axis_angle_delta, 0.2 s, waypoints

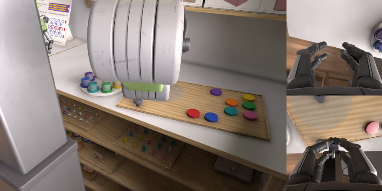R 364 -70 894, 0 0 -100, -1 -100 0, 0, tips 19 -7 145, 18 4 145, -18 5 146, -18 -5 146. L 328 495 935, 0 0 -100, 23 -97 0, 40, tips 18 28 147, 18 -28 147, -18 -28 146, -18 28 147. Base. Camera -256 -385 1277, 74 43 -52, 51 -86 1

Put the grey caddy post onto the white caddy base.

right position: 0.5 3.2 1.2; rotation: -0.01 0.01 1.00 9.5; gripper: 0.1; thumb: 0.0 1.4 -0.7; index: 0.0 -2.1 -1.2; middle: 0.0 -2.3 -1.3; ring: 0.0 2.4 -1.4
left position: 0.0 0.0 0.0; gripper: 4.0; thumb: 0.0 0.0 0.0; index: 0.0 0.0 0.0; middle: 0.0 0.0 0.0; ring: 0.0 0.1 0.0
base: 0.0 0.0 0.0
